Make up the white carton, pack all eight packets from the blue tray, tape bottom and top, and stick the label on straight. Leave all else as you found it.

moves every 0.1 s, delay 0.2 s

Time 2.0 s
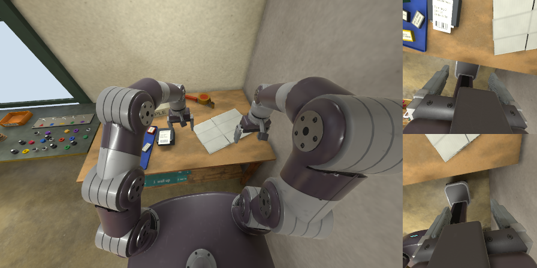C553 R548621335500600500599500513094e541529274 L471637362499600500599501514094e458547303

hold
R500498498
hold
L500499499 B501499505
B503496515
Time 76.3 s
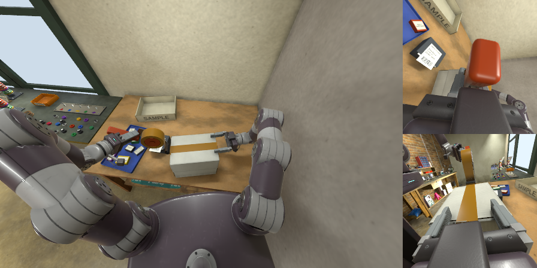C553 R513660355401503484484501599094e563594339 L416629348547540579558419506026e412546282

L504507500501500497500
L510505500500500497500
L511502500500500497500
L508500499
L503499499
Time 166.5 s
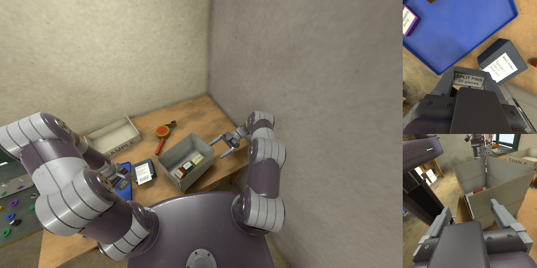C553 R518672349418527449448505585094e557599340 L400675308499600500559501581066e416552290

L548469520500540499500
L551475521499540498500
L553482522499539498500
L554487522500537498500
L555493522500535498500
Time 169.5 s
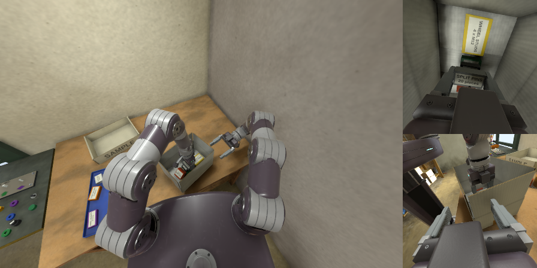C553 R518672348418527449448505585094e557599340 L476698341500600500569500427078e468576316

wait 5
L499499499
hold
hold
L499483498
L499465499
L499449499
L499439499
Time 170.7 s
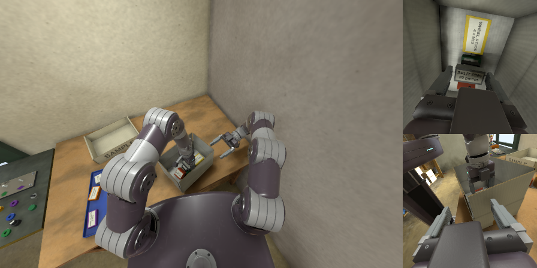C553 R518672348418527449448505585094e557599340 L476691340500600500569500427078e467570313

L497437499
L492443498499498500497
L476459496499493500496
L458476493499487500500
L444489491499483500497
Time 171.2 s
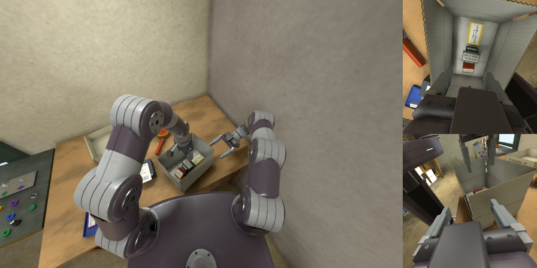C553 R518672349418527449448505585094e556599340 L471662340500600501572501431074e460549300

L437496489500481500500
L434499488500480501497
L434499488500480501500
L434500488499480501497
L435501489499480501500
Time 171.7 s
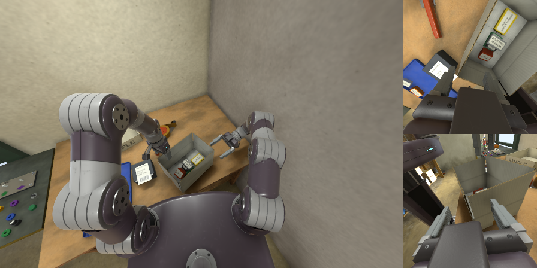C553 R518672349418527449448505585094e557599340 L436659334501600500592499462065e443545295

L434504489500480501497
L435506489500481502500
L436509488500481502497
L436511488500481501500
L435514489500481501497
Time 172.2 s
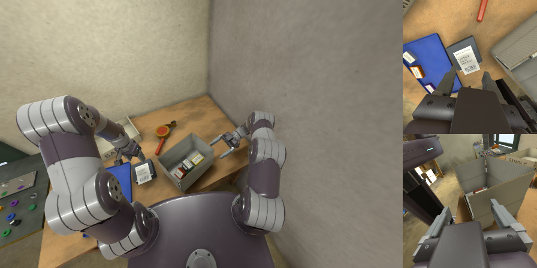C553 R518672349418527449448505586094e557599340 L405662329501600500600499493059e424548294

L437516489500482502500
L438520489500482502500
L439522489500483501500
L441525489500483501500
L442529489500483501500
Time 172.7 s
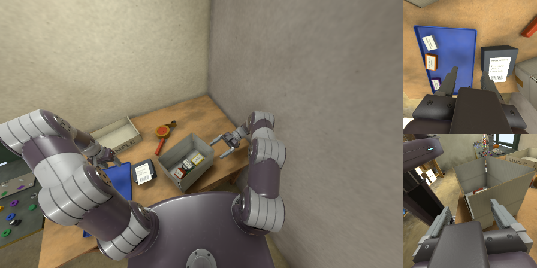C553 R518672349418527449448505586094e557599340 L372671323501600500596499526056e403560294

L443531490500484502500
L446533490500485502500
L454537491500487502500
L466538493500490501500
L481525495
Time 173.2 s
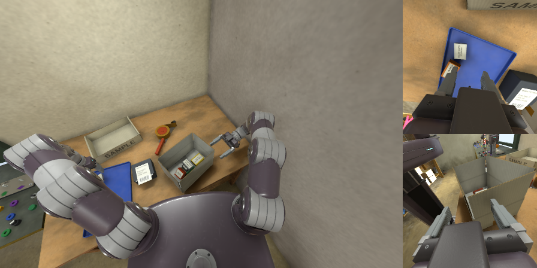C553 R518672349418528449448505586094e557599340 L344689319501600500585499552056e385583292

L494509498
hold
hold
hold
hold
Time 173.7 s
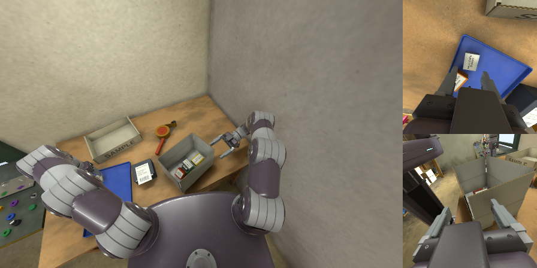C553 R518672348418527449448505585094e557599340 L339695318501600500583500556056e382591292

L501499499
L502499500
hold
hold
hold
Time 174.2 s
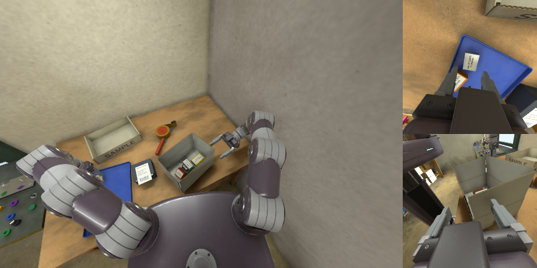C553 R518672348418527449448505585094e557599340 L339695318500600500583500556056e382591292

L501511499
L501523499500501501500
L501527499
L501525499
L501520499
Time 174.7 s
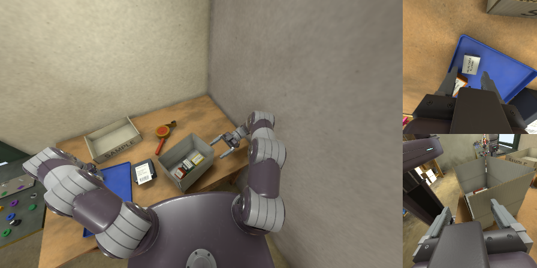C553 R518672348418528449448505585094e557599340 L339705318500600500583500555056e381597293

L501514499
L501507500
hold
hold
L501499499500500500497
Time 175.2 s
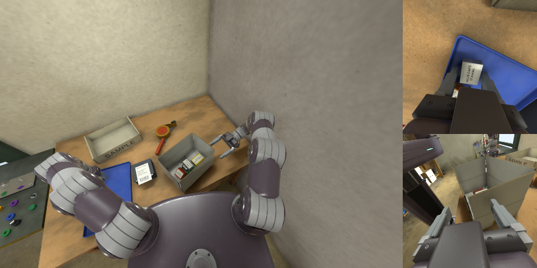C553 R518672348418528449448505585094e557599340 L339711318500600500583500555056e381604293

L501499499500500500496
hold
L501499499500500500497
hold
L501498499500500500497
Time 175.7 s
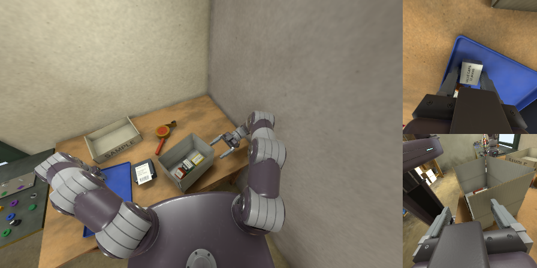C553 R518672348418527449448505585094e557599340 L339711318500600500583500555049e381604293

hold
L501499499500500500497
hold
L500499499501500500497
hold
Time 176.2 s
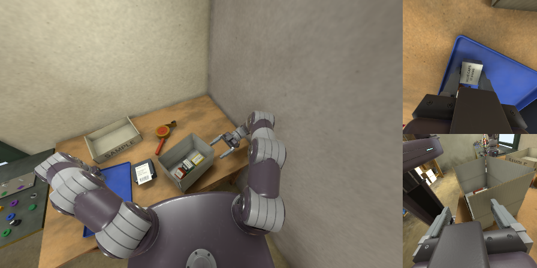C553 R518672348418527449448505585094e557599340 L339711318500600500583500555043e381604293

L501498499500500500497
hold
hold
hold
hold
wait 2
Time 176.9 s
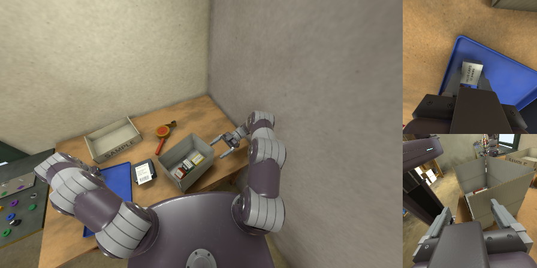C553 R518672348418527449448505585094e557599340 L339711318500600500583500555038e381604293

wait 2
L502484499
L504469499
L513459501500496500500
L526455502500491500500
L540456503500488500500
L549460504499485500500
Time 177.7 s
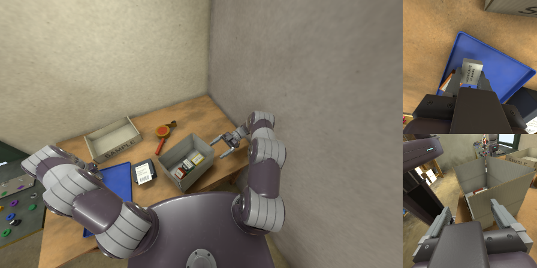C553 R518672348418527449448505585094e557599340 L345696318499600500580500560038e385587293

L553464504499483499500
L554465504500482499500
L556466504500482499500
L557469504500482499500
L557472505500481499500
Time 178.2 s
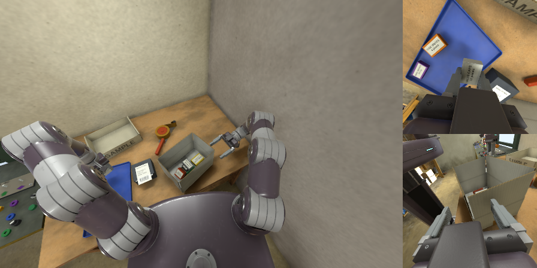C553 R518672348418527449448505585094e557599340 L372676321498600500558501582038e403562294

L558475505499481498500
L560477505499480498500
L561479504500479499500
L562481504500478499500
L562483505500477499500
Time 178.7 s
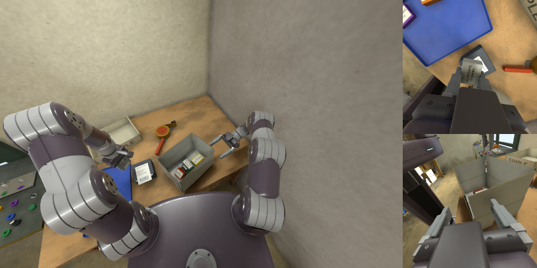C553 R518672348418527449448505585094e557599340 L403664324499600500525500597038e423548292

L562488505500475499500
L562491505500473499500
L563494505500470499500
L563497505500469499500
L563499504501468499500
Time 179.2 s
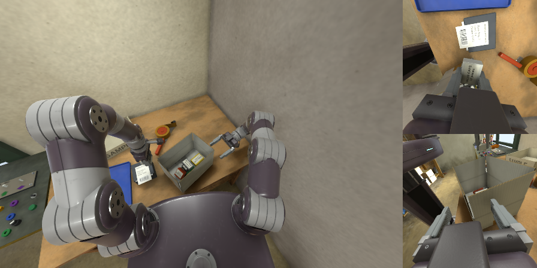C553 R518672349418527449448505585094e557599340 L436658328498600500477500597038e442543290

L562502504501469499500
L550513504501474498500
L536523503500481498500
L519517501500490498500
L506506499
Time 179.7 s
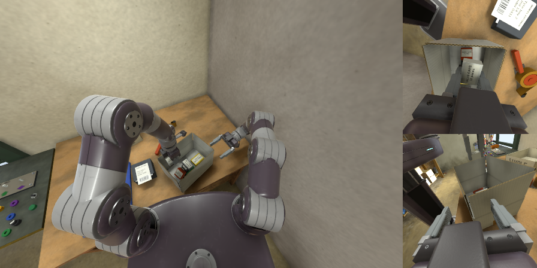C553 R518672349418527449448505585094e556599340 L464663331499600500433499575038e456547295

hold
hold
hold
hold
L499500500
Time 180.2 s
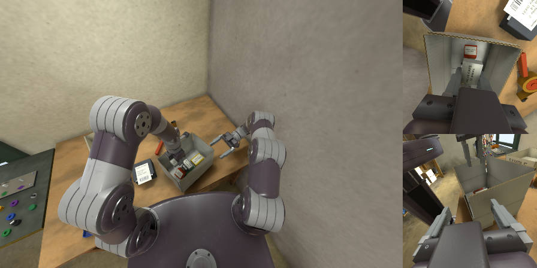C553 R518672349418527449448505585094e557599340 L465665331500600500432500573038e457548296

L498500500
hold
hold
hold
L500523499
L499546499
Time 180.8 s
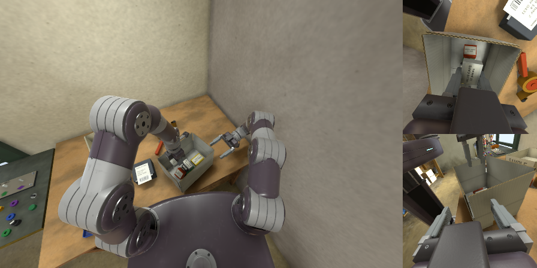C553 R518672349418527449448505585094e557599340 L465665331500600500432500573038e457548296

L499555499
L499554499
L499552498
L499547498
L499533498
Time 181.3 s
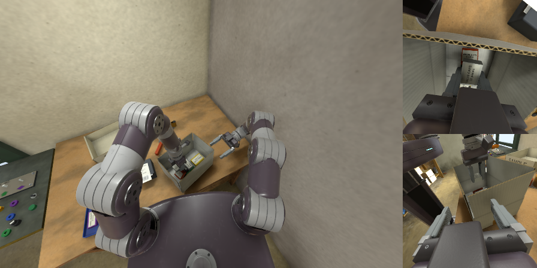C553 R518672348418527449448505586094e557599340 L465689331500600499432501573038e461568312

L499520498
L499511499501499501500
L499503500501499501512
L500500499501500500500
hold
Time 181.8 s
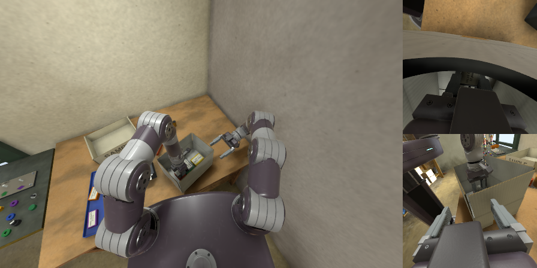C553 R518672348418527449448505585094e557599340 L465703331499600500431500573038e462578316

hold
hold
hold
L499484499
L499467499
L500452499
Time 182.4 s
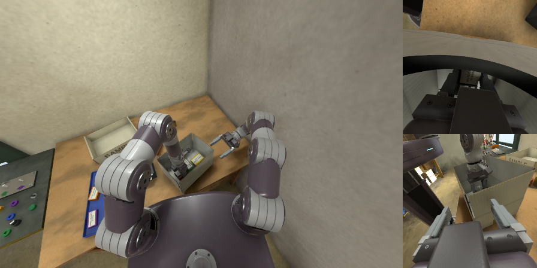C553 R518672348418527449448505585094e557599340 L465700331500600500431500573051e462575315

L500442499
L500438499
L498439499499500500505
L490447497499502500500
L479457495499504500513
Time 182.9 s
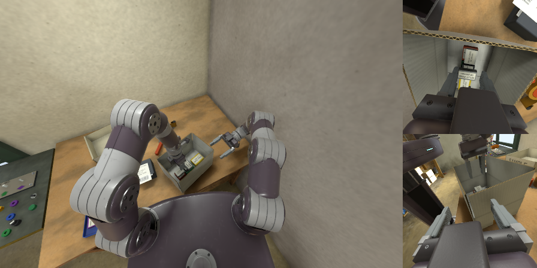C553 R518672349418527449448505585094e556599340 L464668331500600501432499573056e458552300

L463475490499508500500
L449490486499510500512
L440497484499511500500
L438500484500512500508
L439502483500512501500
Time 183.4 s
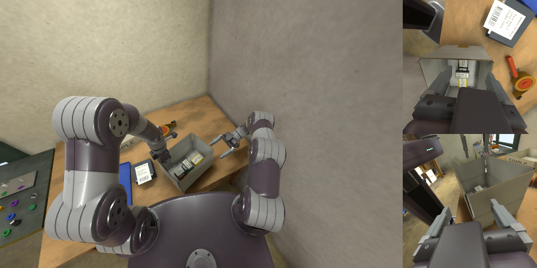C553 R518672349418527449448505585094e557599340 L441659325501600500445500583089e445542290

L439504483500511501503
L439506483500509501500
L439508484500508501500
L439511484500508502500
L440513483500508502500
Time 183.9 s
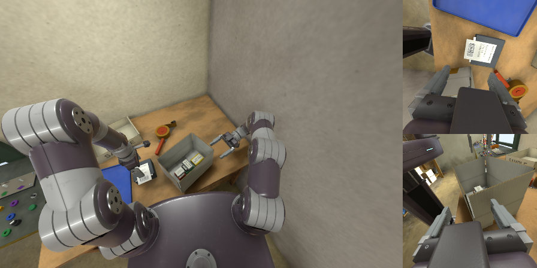C553 R518672349418527449448505586094e557599340 L412662317501600501459500591092e428544287

L440514483499508501500
L441516484499507501500
L443519485500507502500
L443522485500507502500
L444525484500506501500
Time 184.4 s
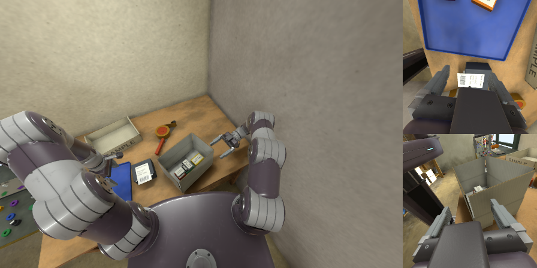C553 R518672349418527449448505586094e557599340 L378672308501600500474500597092e408554286

L445527484500506501500
L447528485500506502500
L449530486500506502500
L458534488500505501500
L468535491500504501500
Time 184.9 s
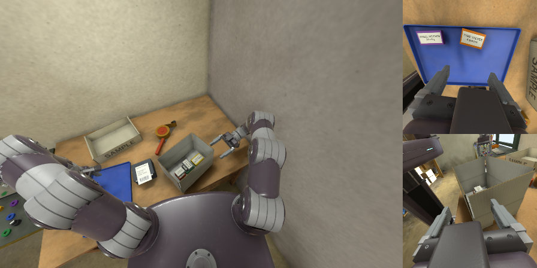C553 R518672349418528449448505586094e557599340 L352685302501600500484500599092e388572284

L483523494
hold
hold
hold
hold
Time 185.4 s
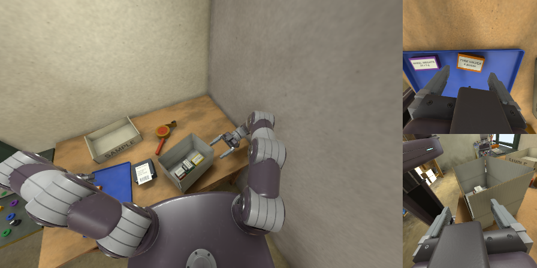C553 R518672349418527449448505585094e557599340 L343695299500600500487500599092e382582283

hold
hold
hold
hold
L501512498501501500500
L500524498501502500500
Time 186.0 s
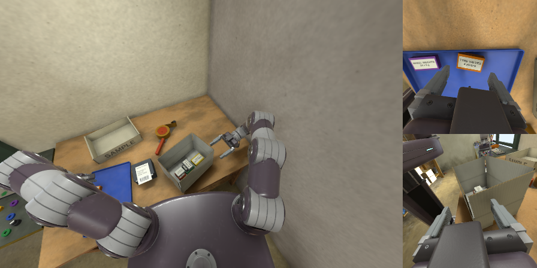C553 R518672349418528449448505585094e557599340 L343695299500600500487500599092e382582283

L499528498
L500526499
L501521499
L501514499
L501507499
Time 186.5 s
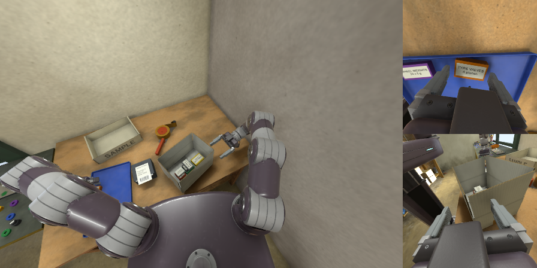C553 R518672349418528449448505585094e557599340 L343709299501600500489500599092e379594283

hold
hold
L501499499500500500497
L501499499500500500496
hold
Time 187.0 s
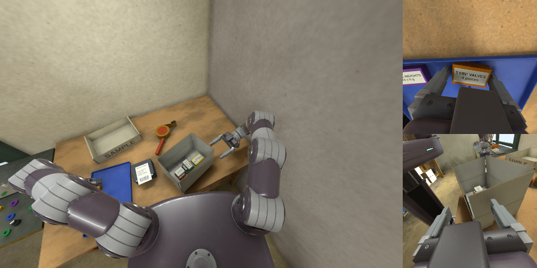C553 R518672349418527449448505585094e557599340 L343711299500600500489500599089e379596283

L501498499500500501497
hold
L500499500500500500497
L500499500
L501499499500500500497
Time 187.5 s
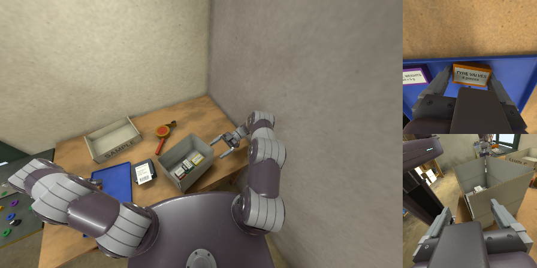C553 R518672349418527449448505585094e557599340 L343711299500600500489500599081e379596283

L501499499
L501499499500500500497
hold
L501499499500500500497
hold
